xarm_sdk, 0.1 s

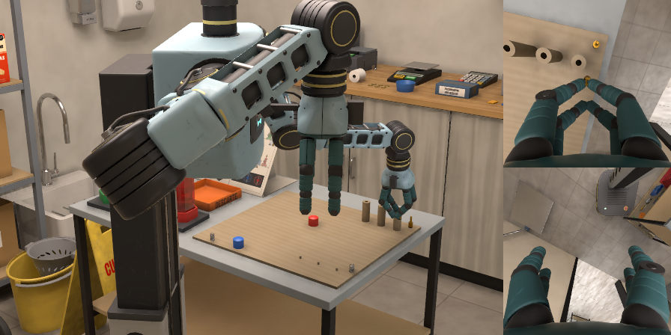R 243 -340 486, 0 0 -100, 0 100 0, 112, tips 19 -66 131, 19 66 131, -19 66 131, -19 -66 131. L 436 549 85, 6 13 -99, 93 -37 1, 0, tips 18 7 131, 19 -9 131, -19 -6 130, -19 6 130. Base. Camera 257 -1265 839, -11 94 -33, 99 11 -1
right.set_servo_cartesian([242.6, -339.6, 486.2, 180.0, -0.2, 180.0])
right.set_gripper_position(850)
right.move_thumb(18.6, -65.9, 131.1)
right.move_index(18.6, 65.7, 131.2)
right.move_middle(-18.6, 65.7, 131.2)
right.move_ring(-18.6, -65.7, 131.2)
left.set_servo_cartesian([435.6, 549.0, 85.1, 179.7, -8.2, 68.4])
left.set_gripper_position(3)
left.move_thumb(18.4, 7.4, 130.9)
left.move_index(18.6, -9.1, 131.3)
left.move_middle(-18.6, -6.0, 130.1)
left.move_ring(-18.6, 5.6, 130.2)
base.move(0.0, 0.0, 0.0)

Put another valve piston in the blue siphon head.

right.set_servo_cartesian([242.0, -339.6, 486.3, 180.0, -0.1, 180.0])
left.set_servo_cartesian([386.3, 554.5, 120.5, 179.7, -7.7, 72.4])
left.set_gripper_position(0)
left.move_thumb(18.4, 0.2, 127.6)
left.move_index(18.6, 4.1, 125.7)
left.move_middle(-18.6, 3.6, 125.7)
left.move_ring(-18.6, -4.0, 125.8)
base.move(-0.2, 0.2, 0.0)
